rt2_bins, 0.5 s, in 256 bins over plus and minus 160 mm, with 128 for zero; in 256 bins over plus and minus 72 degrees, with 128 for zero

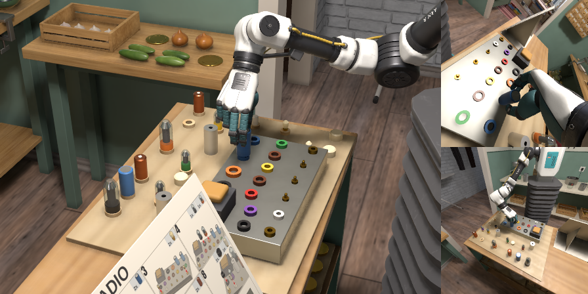R 432 -306 122, 1 -2 -100, 35 94 -1, 36, tips 15 21 124, 23 72 125, 6 72 125, -10 41 66, -21 39 59. Base. Camera 519 946 882, -2 -84 -53, -100 3 0

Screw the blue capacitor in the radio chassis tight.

0 129 129 127 129 128 164 185 128 130 128 128 122 128 128 121 128 128 128 128 128 128 128 128 128 128
